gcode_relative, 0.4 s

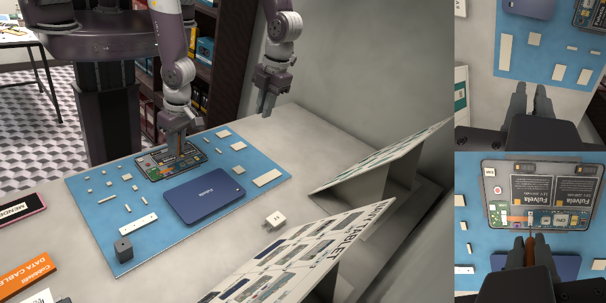R 408 -16 97, 0 0 -100, -20 98 0, 16. L 514 201 216, 0 0 -100, -100 1 0, 14. Base. Camera 932 -361 578, -55 58 -60, 64 75 14

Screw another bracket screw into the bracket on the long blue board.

T1 G91 G1 X-0.7 Y0.1 Z-4.2 A-0.1 B0.1 C-7.0 S9.0
